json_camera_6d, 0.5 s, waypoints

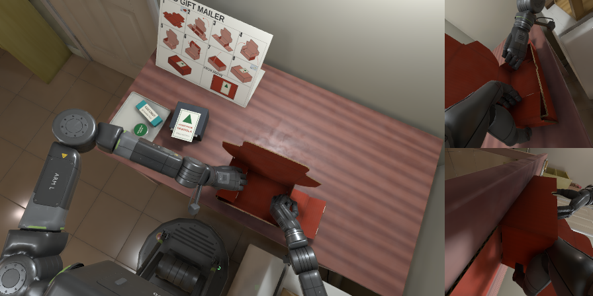R 228 169 934, 43 -63 64, -88 -46 14, 0, tips 16 36 106, 20 50 107, 7 45 63, -10 43 56, -22 41 51. L 21 127 921, 4 18 98, -99 -9 6, 56, tips 15 -11 124, 21 -82 126, 4 -82 125, -12 -83 121, -28 -85 109. Base. Camera 1870, 1 -29 -96
{"right": {"position": [0.228, 0.169, 0.934], "rotation": [-0.208, 0.620, 0.757, -0.876, -0.462, 0.138], "gripper": 0.000, "thumb": [0.016, 0.036, 0.106], "index": [0.020, 0.050, 0.107], "middle": [0.007, 0.045, 0.063], "ring": [-0.010, 0.043, 0.056], "little": [-0.022, 0.041, 0.051]}, "left": {"position": [0.021, 0.127, 0.921], "rotation": [-0.102, 0.979, -0.175, -0.994, -0.093, 0.060], "gripper": 0.056, "thumb": [0.015, -0.011, 0.124], "index": [0.021, -0.082, 0.126], "middle": [0.004, -0.082, 0.125], "ring": [-0.012, -0.083, 0.121], "little": [-0.028, -0.085, 0.109]}, "base": [0.000, 0.000, 0.000]}

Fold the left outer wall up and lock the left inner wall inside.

{"right": {"position": [0.227, 0.178, 0.929], "rotation": [-0.221, 0.644, 0.732, -0.882, -0.453, 0.132], "gripper": 0.005, "thumb": [0.016, 0.029, 0.106], "index": [0.019, 0.058, 0.108], "middle": [0.007, 0.045, 0.064], "ring": [-0.010, 0.042, 0.057], "little": [-0.022, 0.041, 0.052]}, "left": {"position": [0.022, 0.127, 0.922], "rotation": [-0.102, 0.979, -0.175, -0.994, -0.093, 0.058], "gripper": 0.055, "thumb": [0.015, -0.011, 0.124], "index": [0.021, -0.082, 0.126], "middle": [0.005, -0.081, 0.125], "ring": [-0.012, -0.083, 0.122], "little": [-0.028, -0.085, 0.109]}, "base": [0.000, 0.000, 0.000]}
